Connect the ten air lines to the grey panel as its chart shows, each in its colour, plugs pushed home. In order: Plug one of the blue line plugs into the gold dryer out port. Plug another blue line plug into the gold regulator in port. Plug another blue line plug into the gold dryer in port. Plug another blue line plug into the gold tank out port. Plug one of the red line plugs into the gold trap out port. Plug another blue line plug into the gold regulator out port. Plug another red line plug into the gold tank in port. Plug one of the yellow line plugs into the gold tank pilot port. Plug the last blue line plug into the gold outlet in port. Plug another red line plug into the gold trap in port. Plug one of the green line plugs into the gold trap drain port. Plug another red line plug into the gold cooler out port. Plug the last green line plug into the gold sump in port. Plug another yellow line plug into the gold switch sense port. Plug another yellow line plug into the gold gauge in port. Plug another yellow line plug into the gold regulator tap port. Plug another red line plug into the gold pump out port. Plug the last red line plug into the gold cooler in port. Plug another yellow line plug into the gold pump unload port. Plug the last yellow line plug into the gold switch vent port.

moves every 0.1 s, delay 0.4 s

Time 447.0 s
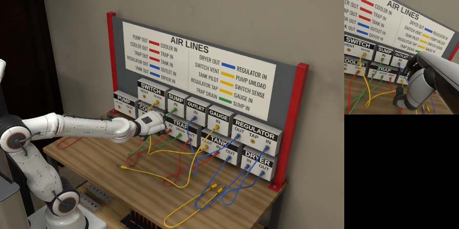C532 R480746608514585551573456553023t524536655i524597656m509562605r486558594l469556584e374670496

R480532506496484509500
R480533506496485510500
R479534507496485511500
R478537508495488511500
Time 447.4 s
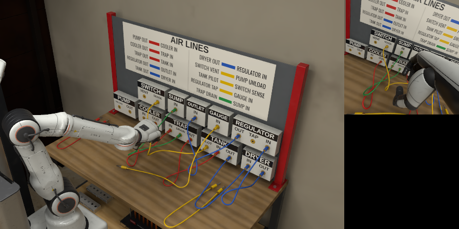C532 R468761610493589546559467573023t524536655i524597656m509562605r486558594l469556584e382668503

R476540508494491511500
R475543508494493511500
R477544507494494510500
R483538506494496508500
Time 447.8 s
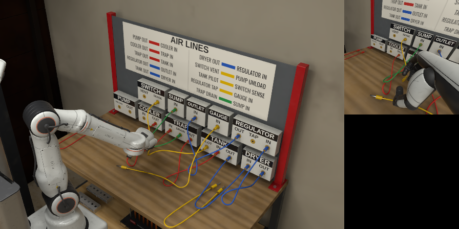C532 R457776612471589535544480588023t524536655i524597656m509562605r486558594l469556584e396666513

R491527504496498505500
R497514501498500502500
R500504500
hold
